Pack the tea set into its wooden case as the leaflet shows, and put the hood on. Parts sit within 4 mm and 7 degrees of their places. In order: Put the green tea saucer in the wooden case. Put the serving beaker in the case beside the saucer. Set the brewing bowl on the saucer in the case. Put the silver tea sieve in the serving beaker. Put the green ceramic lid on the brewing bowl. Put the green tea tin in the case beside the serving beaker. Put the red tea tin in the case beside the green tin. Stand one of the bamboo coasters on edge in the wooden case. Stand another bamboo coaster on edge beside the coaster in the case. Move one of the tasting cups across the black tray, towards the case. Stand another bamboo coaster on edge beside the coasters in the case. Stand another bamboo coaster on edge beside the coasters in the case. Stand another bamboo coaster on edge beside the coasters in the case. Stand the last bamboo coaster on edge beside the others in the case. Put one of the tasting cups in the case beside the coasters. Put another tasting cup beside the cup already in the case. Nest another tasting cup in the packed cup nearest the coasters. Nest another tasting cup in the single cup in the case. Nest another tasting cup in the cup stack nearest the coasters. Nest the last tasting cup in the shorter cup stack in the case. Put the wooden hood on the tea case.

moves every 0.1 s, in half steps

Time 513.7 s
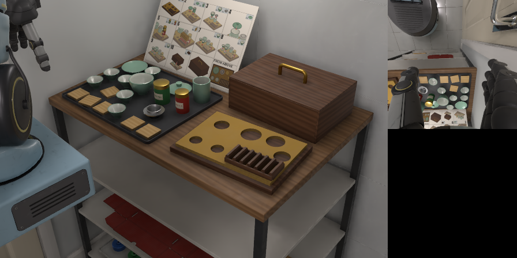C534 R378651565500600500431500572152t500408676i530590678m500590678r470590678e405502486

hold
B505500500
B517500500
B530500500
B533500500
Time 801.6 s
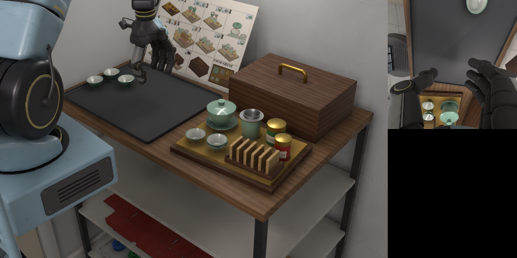C534 R460679592501600503557497582067t500454676i530544678m500544678r470544678e451522513

R436500588502510498500
R438500589502510500500
R438502587502510500500
R438504585502510500500e466544544
R438516585502510500500
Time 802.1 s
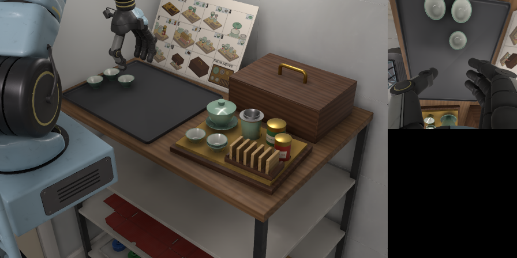C534 R443680614502600503565497576067t500454676i530544678m500544678r470544678e439532525

R445532579502508500500
R455552563500508500500
R468562542502506500500
R485558522502504500500
R497544508
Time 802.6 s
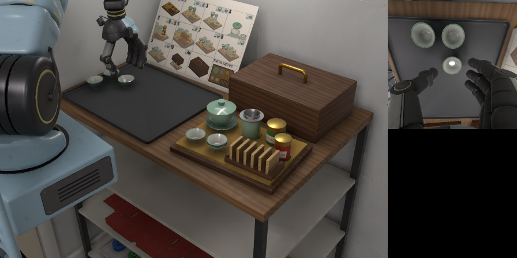C534 R434694627502600502569497572067t500454676i530544678m500544678r470544678e433548536

R502524500
hold
R500500498
hold
R500502500
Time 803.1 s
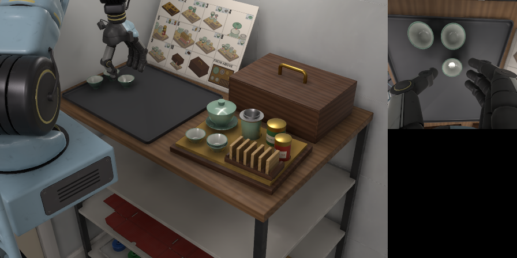C534 R434696627502600503569497572067t500454676i530544678m500544678r470544678e433550537

R500516500500502498500
R500532500
R500540502
R502534502
R500518498
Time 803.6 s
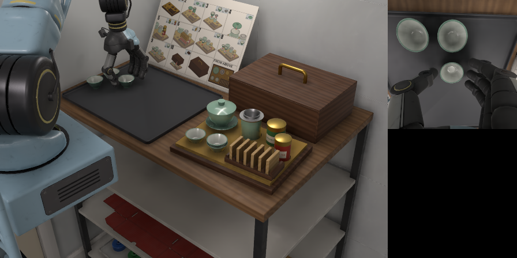C534 R434704627503600502570496572067t500454676i530544678m500544678r470544678e432555540

hold
R500498500
hold
Rt500502500i500498500m500498500r500498500
Rt500505500i500495500m500495500r500495500
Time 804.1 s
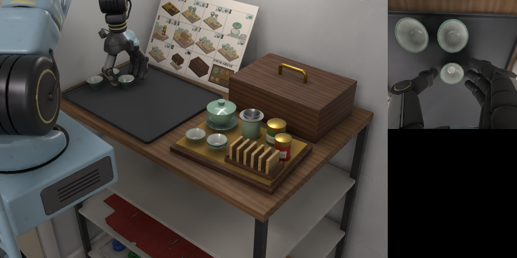C534 R434704627503600503570496572066t500454676i530543678m500543678r470543678e432555540

Rt500508500i500491500m500491500r500491500
Rt500505500i500495500m500495500r500495500
Rt500505500i500495500m500495500r500495500
Rt500501500i500496500m500496500r500496500
Rt500502500i500499500m500498500r500498500
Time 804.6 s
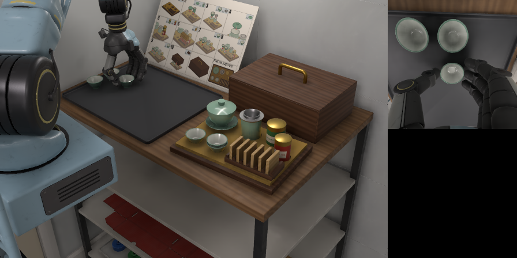C534 R434704627503600503570496572054t500460676i530535678m500537679r470535678e432555540

Rt500504499i500499499m500497499r500498499
R500496500
R500476498500498500500t500506499i500498499m500496499r500498499
R503452494500494500500i500498500r500499500
R515430476500488500500m500495499
R530424454500480500500
